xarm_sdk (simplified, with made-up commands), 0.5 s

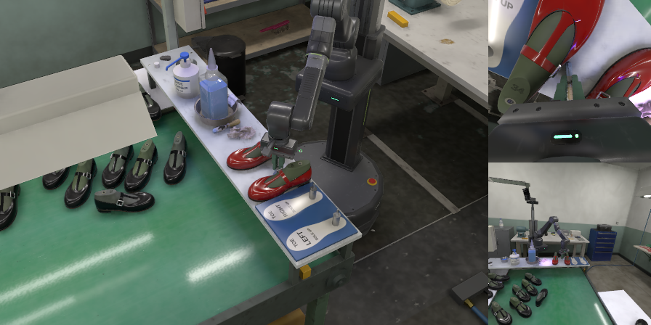R 648 90 32, -4 -1 -100, 19 -98 0, 9. Base. Camera 1737 717 1243, -59 -42 -69, -57 82 -1
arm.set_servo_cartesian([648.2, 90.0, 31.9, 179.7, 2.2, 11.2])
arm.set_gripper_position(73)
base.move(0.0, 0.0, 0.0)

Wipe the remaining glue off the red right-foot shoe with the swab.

arm.set_servo_cartesian([641.3, 99.1, 32.5, 180.1, 2.0, 11.5])
arm.set_gripper_position(0)
base.move(-0.1, -0.1, 0.0)
